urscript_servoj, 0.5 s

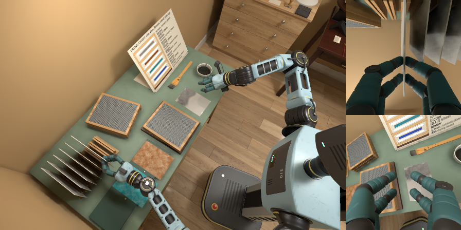R joints 116 80 -99 130 -111 75 -8, 503 -299 1051, 67 -5 -74, -38 -88 -28, 24, tips 18 -20 131, 19 20 131, -19 20 131, -19 -20 131. L joints 69 36 -80 68 -21 -23 10, 784 206 977, 98 -15 -9, 15 99 -1, 0, tips 18 7 131, 19 -6 131, -19 -6 131, -19 7 130. Torso joints 643. Base. Camera 465 309 1853, 13 -43 -89, -93 -37 4
servoj([2.0185, 1.3940, -1.7353, 2.2634, -1.9418, 1.3047, -0.1412]) # right
rq_move(201) # right
set_thumb([0.018, -0.020, 0.131]) # right
set_index([0.019, 0.020, 0.131]) # right
set_middle([-0.019, 0.020, 0.131]) # right
set_ring([-0.019, -0.020, 0.131]) # right
servoj([1.2110, 0.6235, -1.3987, 1.1824, -0.3677, -0.4024, 0.1729]) # left
rq_move(255) # left
set_thumb([0.018, 0.007, 0.131]) # left
set_index([0.019, -0.006, 0.131]) # left
set_middle([-0.019, -0.006, 0.131]) # left
set_ring([-0.019, 0.007, 0.130]) # left
set_torso([0.643])
set_base([0.000, 0.000, 0.0000])

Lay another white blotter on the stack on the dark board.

rq_move(200) # right
servoj([1.2272, 0.6638, -1.3518, 1.5734, -0.0076, -0.7527, 0.2192]) # left
set_thumb([0.018, -0.009, 0.123]) # left
set_index([0.019, 0.018, 0.117]) # left
set_middle([-0.019, 0.018, 0.117]) # left
set_ring([-0.019, -0.014, 0.118]) # left
set_base([0.000, 0.000, 0.0001])
